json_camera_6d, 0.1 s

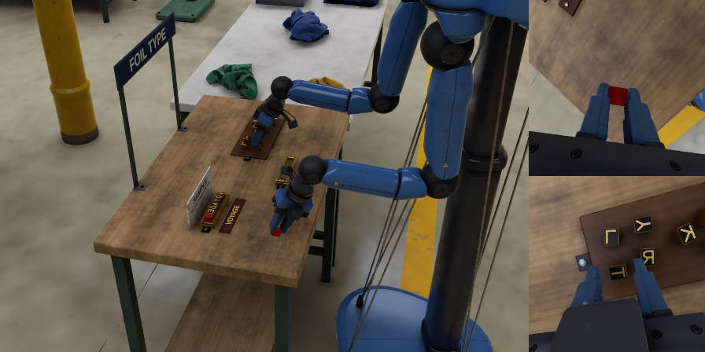R -23 -128 2146, -36 69 63, 32 -54 78, 39. L 38 138 1721, -37 69 62, 92 17 36, 21. Base. Camera 1171, -2 -82 -57
{"right": {"position": [-0.023, -0.128, 2.146], "rotation": [-0.874, -0.485, 0.027, 0.324, -0.541, 0.776], "gripper": 0.039}, "left": {"position": [0.038, 0.138, 1.721], "rotation": [-0.144, -0.708, 0.691, 0.917, 0.168, 0.363], "gripper": 0.021}, "base": [0.000, 0.000, 0.000]}

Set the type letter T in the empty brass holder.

{"right": {"position": [-0.025, -0.121, 2.151], "rotation": [-0.873, -0.486, 0.026, 0.324, -0.540, 0.776], "gripper": 0.029}, "left": {"position": [0.038, 0.138, 1.721], "rotation": [-0.144, -0.708, 0.691, 0.916, 0.168, 0.363], "gripper": 0.000}, "base": [0.000, 0.000, 0.000]}
